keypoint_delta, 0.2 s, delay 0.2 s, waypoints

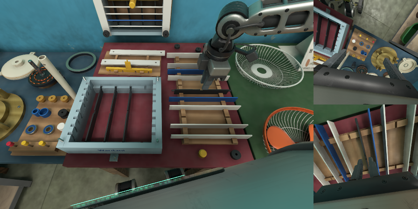R 168 371 325, 0 100 0, 0 0 -100, 18. L -410 164 142, 0 100 0, -97 0 -23, 110. Base. Head -13 57. Camera 440, 0 84 54, 100 0 0

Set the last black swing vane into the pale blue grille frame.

R499525500 B500500500
